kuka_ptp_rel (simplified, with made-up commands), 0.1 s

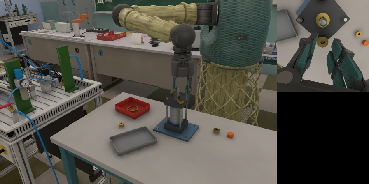R joints 99 54 79 101 -85 -86 40, 760 -305 198, 0 1 -100, -10 100 1, 30. Torso joints 668. Base. Camera 1600 -281 607, -88 -21 -43, -21 98 -5

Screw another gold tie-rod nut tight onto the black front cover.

PTP_REL {A1 0.27, A2 0.15, A3 -0.55, A4 0.31, A5 0.01, A6 0.25, A7 -10.76}
